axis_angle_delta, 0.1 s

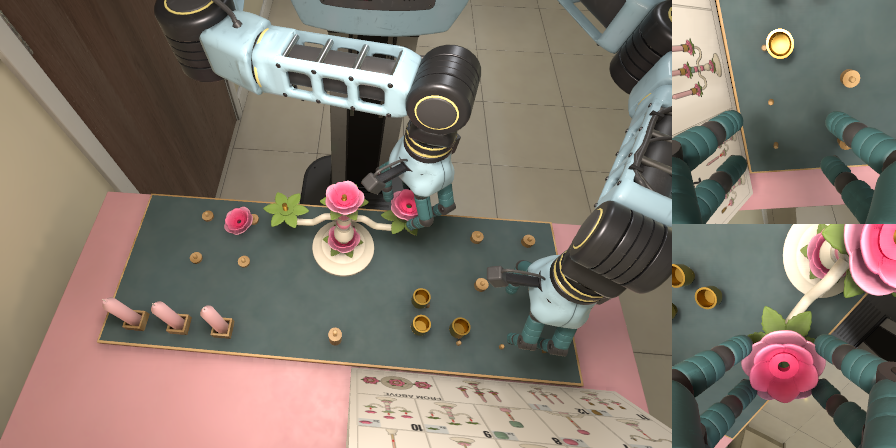R 451 74 177, 0 0 -100, -79 -61 0, 41, tips 19 -29 131, 19 29 131, -19 28 131, -19 -28 131. L 597 243 137, 0 0 -100, -100 9 0, 56, tips 19 36 131, 19 -36 131, -19 -36 131, -19 36 131. Base. Camera 783 -6 696, -48 -5 -87, -9 100 -1

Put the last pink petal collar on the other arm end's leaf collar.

right position: 0.2 -0.2 -0.7; rotation: -0.85 -0.48 -0.21 0.1; gripper: 2.7; thumb: 0.0 0.3 -0.1; index: 0.0 -0.6 -0.1; middle: 0.0 -0.5 -0.1; ring: 0.0 0.5 -0.1
left position: 0.0 0.0 0.0; gripper: 5.7; thumb: 0.0 0.1 0.0; index: 0.0 -0.1 0.0; middle: 0.0 -0.1 0.0; ring: 0.0 0.1 0.0
base: 0.0 0.0 0.0
